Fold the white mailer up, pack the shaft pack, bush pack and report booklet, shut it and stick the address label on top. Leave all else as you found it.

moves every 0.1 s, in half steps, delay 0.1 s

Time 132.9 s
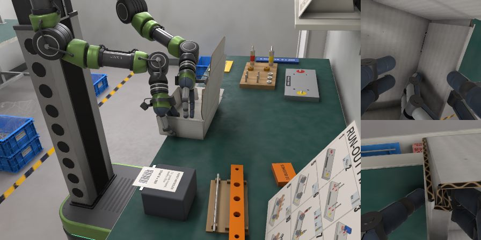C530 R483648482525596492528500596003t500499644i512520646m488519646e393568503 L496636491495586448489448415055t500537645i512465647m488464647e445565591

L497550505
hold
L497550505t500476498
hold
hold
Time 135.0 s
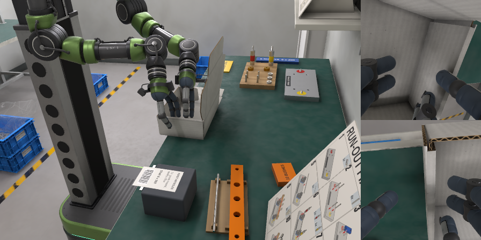C530 R483633482525597493528500596052t500466645i512536646m488535647e389568503 L496636492494588453491452413037t500519644i512465647m488465647e444566592

L507440538t500520503
R498496503 L505464527t500521503
Lt500513501
L499498502
hold
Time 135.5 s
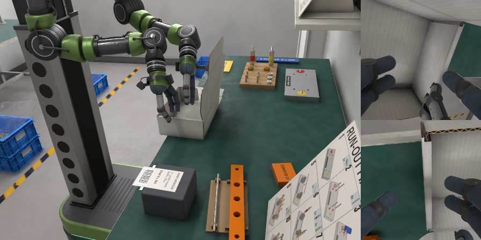C530 R483629482525597493528500596050t500466645i512534647m488533647e388568503 L498626497495589455491454411052t500534646i512465647m488465647e441567596

hold
hold
hold
hold
hold
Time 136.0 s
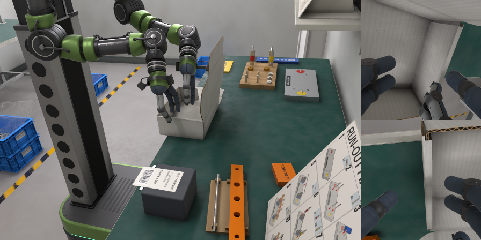C530 R483629482525597493528500596050t500466645i512533647m488533647e388568503 L498626497495589455491455411054t500536646i512465647m488465647e441567596

hold
R504500500 L503500502 B498499500
R512500503 L510500504 B495497500
R518498505 L517498503 B492496500
R518498505 L520498506 B490495500
R518498505 L520498506 B491495500
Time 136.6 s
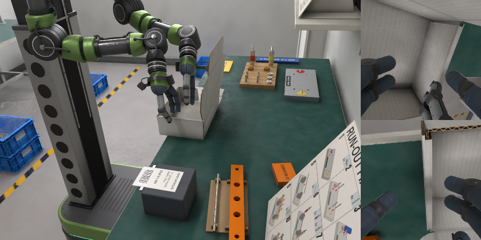C530 R484629482525597493528500596050t500466645i512533647m488533647e388568503 L498626497495589455491454411054t500536646i512465647m488465647e439567595

R517500503 L517500503 B493496500
L513500501
R508502503
hold
hold
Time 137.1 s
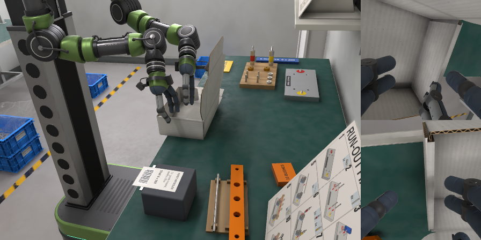C530 R483629481525597493528500596050t500466645i512533647m488533647e388568502 L497626496495589455491455411054t500536646i512465647m488465647e439566593

hold
hold
hold
hold
hold
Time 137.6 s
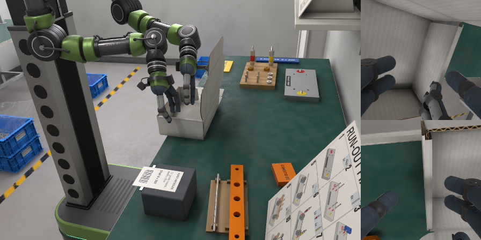C530 R483629482525597493528500596050t500466645i512533647m488533647e388568502 L498626497495589455491455411054t500536646i512465647m488465647e438566593

Rt500498500i500501500m500502500 L510498521490492486500
R501498503501502498500t500497500i500502500 L518496542478484472500
R509488508508516495500 L519494567469476459500
R516478515515532491500 L513490581465474450500
R526472519520542487500m500501500 L493488593466472441500
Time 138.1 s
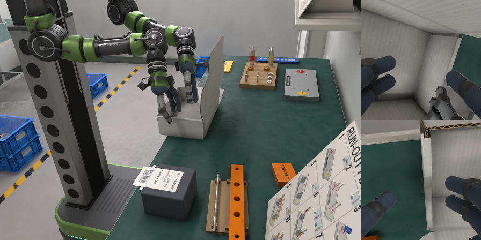C530 R484629482526596493531498595053t500464645i512535647m488534647e389568502 L501625502510584446491447416054t500536646i512465647m488465647e431568600

R528472520523546486500 L475488603470472436500
R531472522526552486500 L456484614483472433500
R532470525530558483500 L440480628498470435500
R532474528533564478500 L429484635515474450500
R531480529535570475500 L424494639530482472500
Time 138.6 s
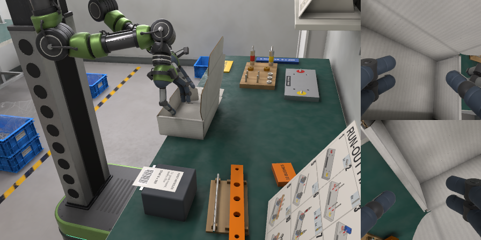C530 R491623487535594499561477576054t500463645i512535647m488535647e396568502 L496622525556557440479440423054t500536646i512465647m488465647e406566620

R527490532539574472500 L428520632537486490500
R523498531543576470500 L435552622538486503500
R520506532544578471500 L449586607538484500500
R517512532548578473500 L462606597535484489500
R515514536550578477500 L484620585534484479500
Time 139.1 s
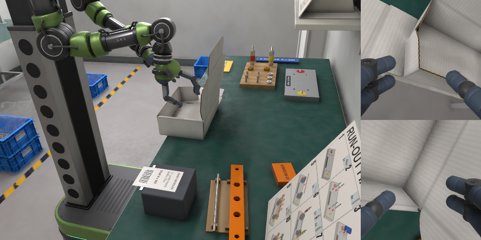C530 R498621494554584501582447522054t500463645i512535647m488535647e396568502 L482629554568563463484463408054t500536646i512465647m488465647e385557633

R513514536552576481500 L510626575532482475500
R513512536555576488500 L539618562526474478500
R513512536555576495500 L564606552519468481500
R512508534557576503500 L559574537513472487500
R511504531557574510500 L537538521509482494500
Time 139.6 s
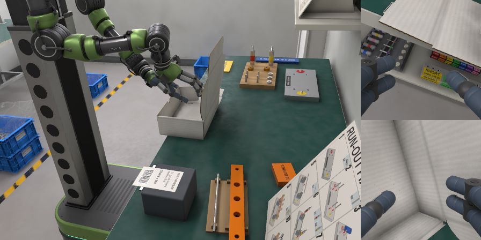C530 R501623502564577496567442453054t500463645i512535647m488535647e392568502 L486655570582557488496485401054t500536646i512465647m488465647e394562628

R511498528558570520500 L511512509
R506494528558568527500 L501500503
R503492528557566534500
R501492524556564538500
R499494521554560539500
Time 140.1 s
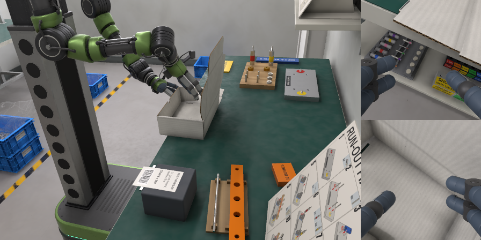C530 R503624508549587500532482407054t500463645i512535647m488535647e396568501 L491660573584555497504489401054t500536646i512465647m488465647e399564624

R498496518549556538500
R496500514546552536500
R495504511541550533500
R495506508537548528500
R493510507533544526500
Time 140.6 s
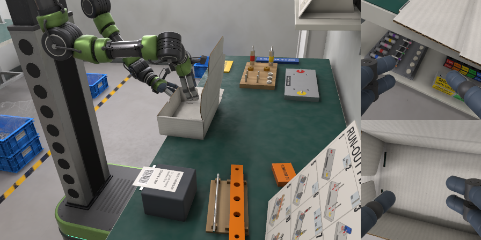C530 R503624513526595518489522403054t500463645i512535647m488535647e401568500 L491660573584555497504489401054t500536646i512465647m488465647e399564624

R494518506529540521500
R495530504524534518500
R496552502516522512500
R497574501
R497584501
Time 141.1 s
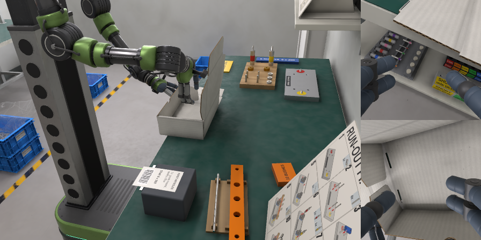C530 R502629514518593532458537417054t500463645i512535647m488535647e402568499 L491660573584555497504489401054t500536646i512465647m488465647e399564624

R497582501
R498568499
R498552499
R498532499
hold
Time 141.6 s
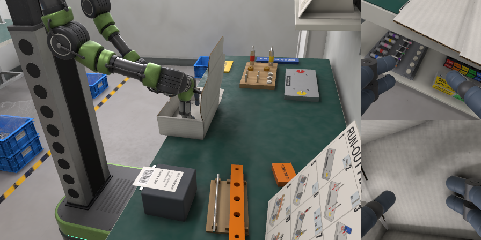C530 R502646514517593533456537418054t500463645i512535646m488535647e407567498 L491660573584555497504489401054t500536646i512465647m488465647e399564624

hold
Ri500504501m500504501
R498510503i500505501m500505501
Ri500506502m500506502
Ri500507502m500507502
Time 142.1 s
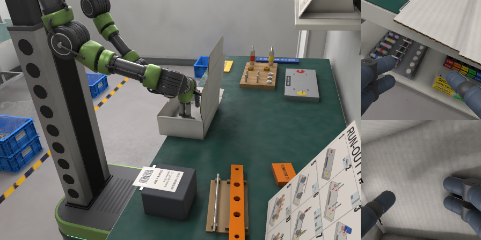C530 R502647514517593532456536418051t500463645i512532645m488532645e408567498 L490660573584555497504489401054t500536646i512465647m488465647e399564624

R498510503503500499500m500507502
Ri500508502m500508502 L503500499
Rm500508502
Ri500508502m500508502
Ri500509502m500509502
hold
Ri500509502m500510502
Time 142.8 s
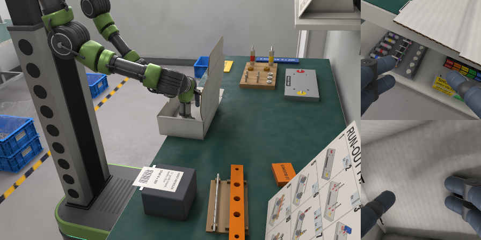C530 R502646514517593532456536418053t500463645i512533646m488533646e408567498 L491660573584555497504489401054t500536646i512465647m488465647e400564624

Ri500510502 L508500495
Rm500510502 L525500487
Ri500510502m500510502 L537496479503504499500
Ri500510502m500511502 L533484481512512500500
Ri500511502 L521474492521518501500
L513470501528522501500
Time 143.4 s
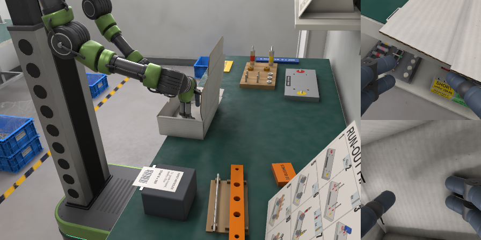C530 R502646514517593532456536418053t500463645i512534646m488534646e408567498 L495659570584555496501491400054t500536646i512465647m488465647e401565621

Rm500511502 L512470503529524499500
L515472502526528500500
Ri500511501 L517476499523532501500t500501500
Rm500512501 L518478497521536504500
Ri500512501 L518480497519538503500
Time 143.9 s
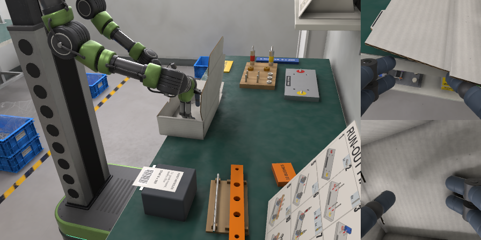C530 R502646514517593532456537418054t500463645i512535647m488535647e408567498 L498653571582556490481511402054t500536646i512465647m488465647e395564619

L519482496515540502500
L518484495513542501500
L517484492512544500500
Rm500512501 L517486492510544499500
Ri500512501 L516486489511544498500i500500499
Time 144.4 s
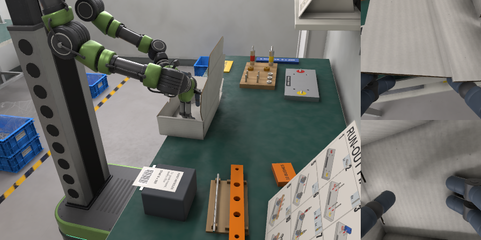C530 R502646514517593532456537418054t500463645i512535647m488535647e408567498 L501649570576559473452522415055t500537646i512465647m488465647e396565612

L516484486510544495500
L516482486509544494500t500499499i500499499
Rm500513501 L514482485509544494500
L515480484509544494500
Ri500513501 L515480481508544491500
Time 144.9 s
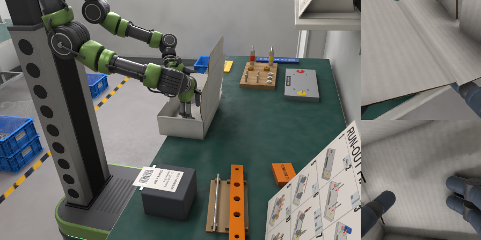C530 R502646514517593532456537418054t500463645i512535647m488535647e408567498 L504647567566560454428531437056t500538645i512464646m488465647e404567609

L515476476508544491500t500498500i500500501
L513474473507542488500i500501501
L509470468510540485500
L502464463514536478500
L497462460516532475500i500501500
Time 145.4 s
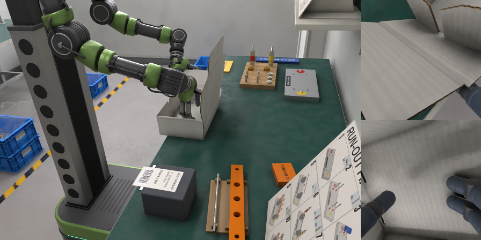C530 R502646514517593532456537418055t500463645i512536647m488536647e408567498 L506642563554559440416541465056t500537645i512464647m488465647e412568608

L492466460518528471500t500498501
L491470461519526470500t500499501
L489476462519526470500t500500501
L487478464521526471500t500501500
L486484465524524470500
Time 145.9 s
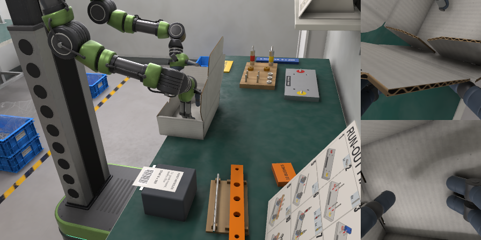C530 R502646514517593532456537418055t500463645i512535646m488535646e408567498 L505635555552556436422562490054t500536646i512465647m488465647e409567611

L487486468524524470500
L488490474524526473500
L491492480520522480500
L496496488513512487500
hold
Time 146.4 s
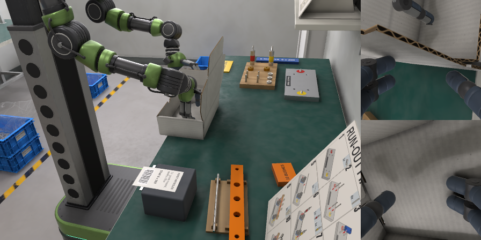C530 R502646514517593532456537418055t500463645i512535646m488535646e408567498 L502632549552556436437576516055t500537646i512464647m488465647e407567614

hold
hold
L496500495510510492500
L494498491518520483500i500500499
Rm500513501 L491498487526526478500
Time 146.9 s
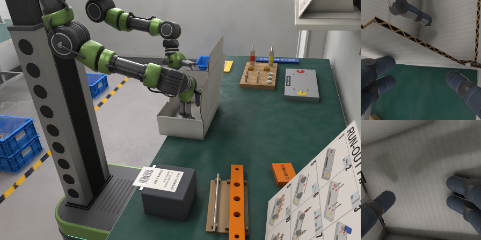C530 R502646514517593532456537418055t500463645i512535646m488535646e408567498 L502632548552557437441578521055t500537646i512464647m488465647e407567615

L492500486527528479500
L494502484530528483500
L496502483531528484500i500502500
L496502483533530485500
L494504484534530488500
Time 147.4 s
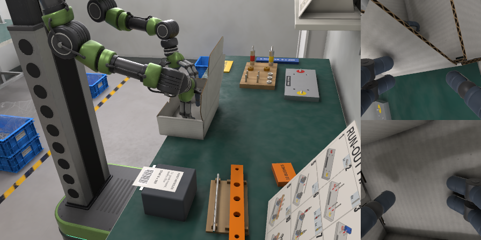C530 R502646514517593532456536418055t500463645i512536646m488536646e408567498 L500632546548562438459578547056t500537646i512463646m488465647e409567616

L495504485534530488500i500503501
L495506485534530488500
L497508486535530489500i500504501
L498510485536528492500
Rm500513502 L495514485538528493500
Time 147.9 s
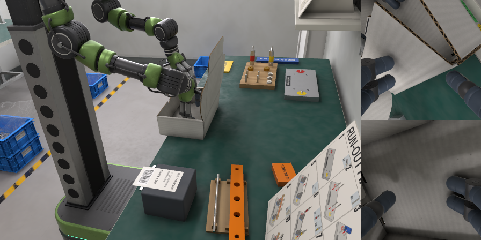C530 R502646514517593532456536418053t500464645i512535646m488535646e408567498 L500632543542572445479567571055t500537646i512463646m488465647e414568615

Ri500514502m500514502 L491520485538530493500
Rt500495500 L489524484539532494500i500504501
Rt500492500i500516502m500516502 L486530484539534494500
Rt500489500i500518503m500518503 L486536484544528494500
Rt500487500i500520503m500519503 L486542484549522493500i500508503
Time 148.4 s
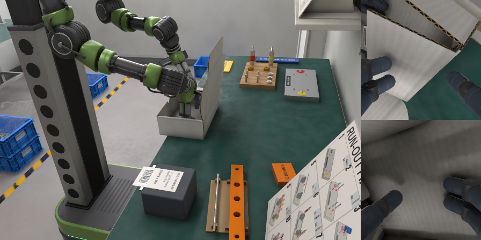C530 R502647513516594531455535418042t500472646i512531645m488532645e408566498 L500631541537580454500550587057t500537646i512461644m488465647e418568611

Rt500484499i500522503m500521503 L487548487554520494500i500509505
Rt500481499i500524503m500524503 L486554489556520498500
Rt500478498i500527503m500526503 L484558495555524499500i500507507
R499506494499500502500t500482498i500526502m500526502 L515482495490496496500i500504505
Rt500491499i500523501
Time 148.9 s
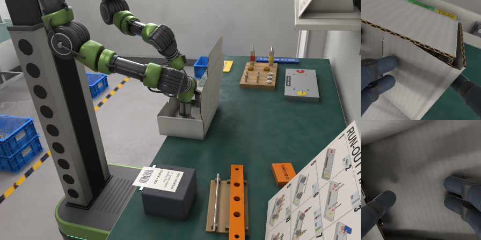C530 R502646514517594531455535418056t500461645i512534647m488534647e408567498 L498637539534590474515522596054t500537646i512467648m488465647e425568604

Rt500494500i500523501 Li500499500
Rt500498500i500521500 Li500496498
Rt500499501i500519500 Li500495497
Rt500508500i500497499m500496499 Lt500497500
R492518497t500520498i500483497m500483497
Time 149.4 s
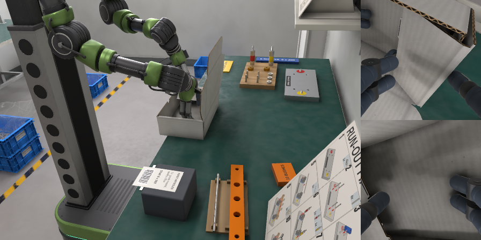C530 R502645513516594529455533417065t500457644i512540648m488540648e408567498 L501631539537586465511534593055t500538646i512467648m488465647e423568607

R492518497t500530493i500474494m500474494
R494514498t500527492i500475494m500475494 Lt500497499
R495506497t500522493i500479495m500479495
R493500496501500498500t500514496i500484496m500484496 L495502504497498501500
R492500495t500489508i500507505m500507505 L491508504494498501500
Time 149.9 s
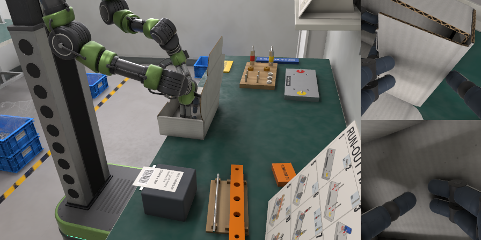C530 R502648512515594530455533417007t500489638i512513642m488514642e408567498 L501631539537586465511534594054t500536645i512464647m488465647e423569607

Rt500485509 L491508504i500501500
hold
Lt500501500
Ri500504501 L499502502
R498500499i500505501m500504501 Lt500501501i500502500
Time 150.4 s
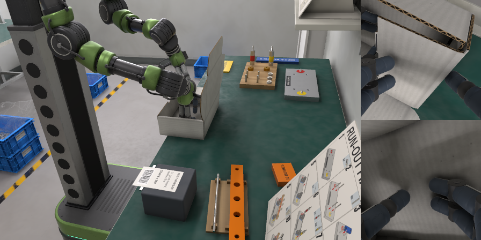C530 R501648511516594530455534417021t500479645i512517646m488518646e407567498 L500632539536585463510536593054t500535645i512464647m488465647e422568608

R497504493 L492508505496498502500
R496506491i500505502m500505502 L487516509494496506500
R495508490i500505502 L485520509491496506500
R494508491497500501500i500507502m500506502 L486518508492496505500
Ri500508503m500507503
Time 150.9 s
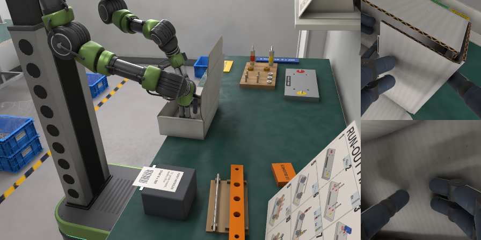C530 R501648510516594530455534418021t500479645i512517645m488517645e407567498 L498634540535585461507539592055t500536646i512464647m488465647e421568610

Ri500509503m500509503
Ri500510503m500510503
Ri500511503m500511503
Ri500512503m500512503
Ri500513503m500513503
Ri500513504
Ri500514504m500514504 L498502499
hold
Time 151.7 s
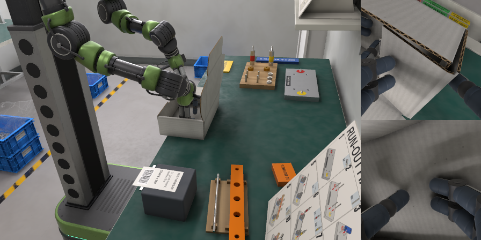C530 R501648509516594529455533417022t500479645i512518646m488518646e407567498 L497635541535585460506541591055t500536646i512464647m488465647e420568610

Ri500514504m500514504
Ri500514503m500514503
Ri500514503m500514503
Ri500515503m500514503
Rm500514503
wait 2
Ri500513503
hold
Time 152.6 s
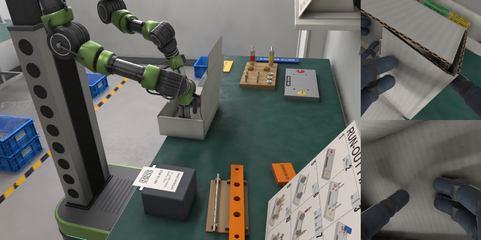C530 R501647509516595529455533417026t500479645i512522646m488522647e407567498 L497635541535585460506541591055t500536646i512465647m488465647e420568610

hold
Ri500511503m500511503
hold
Rm500510503 L499502497506502499500
Ri500510503 L503506492519504496500
L502510489532508494500
Ri500509503m500509503 L502512489539514494500
L501512491539518494500
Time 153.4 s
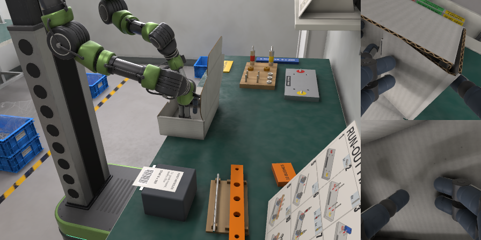C530 R501647509516595528455532417026t500479645i512522647m488522647e407567498 L498637540535588469510530595054t500536646i512465647m488465647e424568606

Ri500509503m500509503 L500512493537522497500
Ri500509503m500509503 L498510496536526499500
Ri500509503m500509503 L498510496534526498500
L499514497535522496500
L503516495538514493500
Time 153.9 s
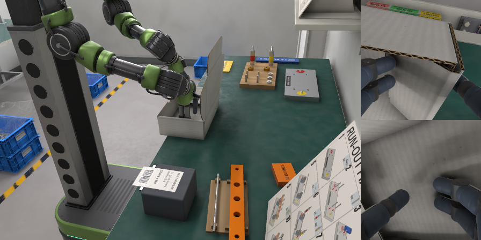C530 R501647509516595528454532417025t500479645i512521647m488521647e407567498 L497639539534593488527502596054t500536646i512465647m488465647e428568598

Ri500508503m500508503 L510520499531508496500
L516526508513502506500
Rm500508502 L523532519494498513500
L528536527483496520500
L526532526482496517500i500501500
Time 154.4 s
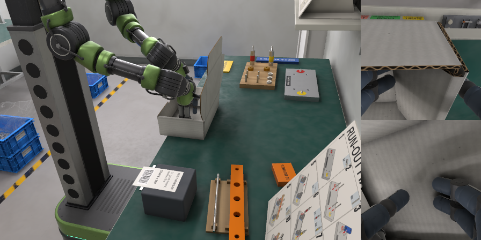C530 R501647509516595529455533417024t500479645i512521647m488520647e407567498 L500644539532595499532490594054t500536646i512465647m488465647e432567593

L517520518488498511500
hold
Ri500508502
hold
Li500503500
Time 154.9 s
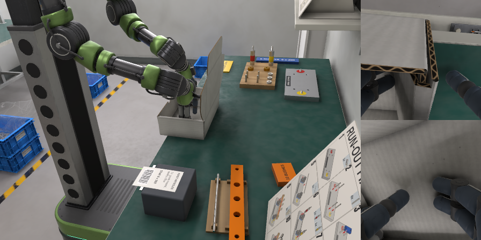C530 R501647509516595528454532417025t500479645i512521647m488521647e407567498 L503648543524597492531500595055t500536646i512463647m488464647e433567594

Lt500495500i500501500m500505500
Li500500501
Rm500508502 Lt500495500i500500501m500501500
Lt500494499i500500501
Lt500494500i500500499
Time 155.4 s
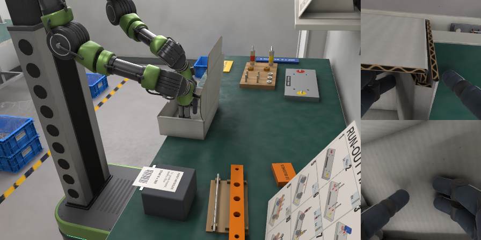C530 R501647509516595528455532417025t500479645i512521647m488521647e407567498 L503648543524597492531500595050t500532646i512463647m488466647e433567594

Lt500494500i500500499
Lt500495500
Lt500495500
Lt500494500i500500501
Lt500495500
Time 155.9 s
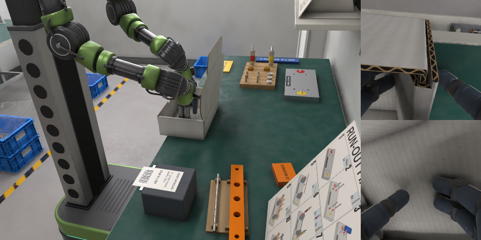C530 R501647509516595528454532417025t500479645i512521647m488521647e407567498 L503648543524597492531500595042t500523646i512463646m488465647e433567594

Lt500495500
Lt500495500
Ri500507502 Lt500495500
Rm500507502 Lt500495500
Lt500495500
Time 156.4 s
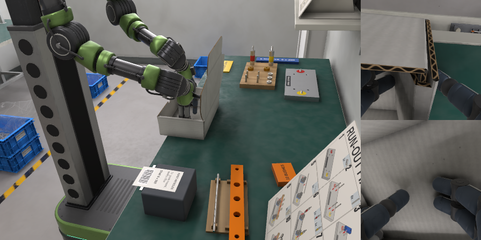C530 R501648509516595528455532417025t500479645i512521647m488521647e407567498 L503648543524597492531500595035t500516646i512463647m488465647e433567594

Lt500495500
Lt500495500
Lt500495500
Lt500499500i500501500
Lt500491495i500509499m500509498
L500502500t500482489i500517497m500518496
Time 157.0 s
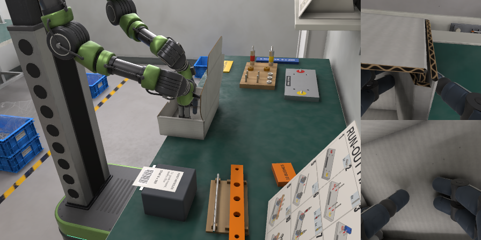C530 R501648509516595528455532417025t500479645i512521646m488521646e407567498 L503648543524597492531500595029t500510646i512462647m488465647e433567594

Lt500475484i500524495m500524494
Li500520495m500520495
Lt500476486i500520496m500520495
Li500517496
Li500513497m500514496
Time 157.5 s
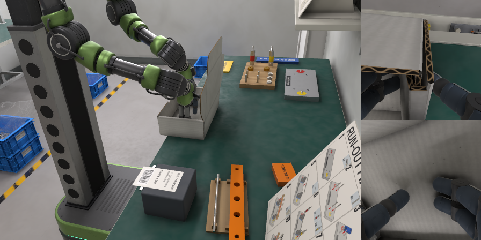C530 R501648509515595528454532417025t500479645i512521647m488521647e407567498 L503648543524597492531500595016t500506643i512472645m488474645e433567595

Rm500506502 Lt500478487i500510498
R496512502503500499500
Ri500506502
Ri500505502
Rm500505502
